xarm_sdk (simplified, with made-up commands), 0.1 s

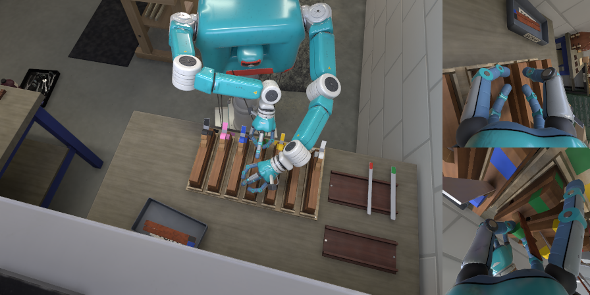R 524 10 129, 54 -16 -83, 28 96 0, 9, tips 0 -10 121, 90 0 114, 0 12 122, -88 0 115. L 664 -48 113, 23 -77 -60, 37 -50 78, 31, tips 0 23 123, 23 0 123, 0 -21 124, -23 0 123. Base. Camera 998 -87 1126, -43 -5 -90, 3 100 -7
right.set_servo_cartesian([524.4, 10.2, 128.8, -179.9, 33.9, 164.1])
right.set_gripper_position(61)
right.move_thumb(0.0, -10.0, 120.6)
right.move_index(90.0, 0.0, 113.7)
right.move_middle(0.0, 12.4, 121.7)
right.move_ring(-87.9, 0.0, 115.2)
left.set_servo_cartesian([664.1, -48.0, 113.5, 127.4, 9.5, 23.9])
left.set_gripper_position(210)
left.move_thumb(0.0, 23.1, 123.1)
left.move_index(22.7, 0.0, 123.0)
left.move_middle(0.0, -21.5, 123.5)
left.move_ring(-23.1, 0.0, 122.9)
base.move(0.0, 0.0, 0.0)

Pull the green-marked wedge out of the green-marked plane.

right.set_servo_cartesian([524.7, 10.1, 129.5, -179.8, 33.9, 164.1])
right.set_gripper_position(0)
right.move_thumb(0.0, 17.2, 97.2)
right.move_index(84.0, 0.0, 117.7)
right.move_middle(0.0, -27.2, 80.5)
right.move_ring(-81.9, 0.0, 119.2)
left.set_servo_cartesian([663.2, -46.5, 99.7, 127.6, 9.8, 23.9])
left.set_gripper_position(455)
left.move_thumb(0.0, 23.0, 123.1)
left.move_index(23.0, 0.0, 123.1)
left.move_middle(0.0, -58.5, 124.5)
left.move_ring(-22.7, 0.0, 123.1)
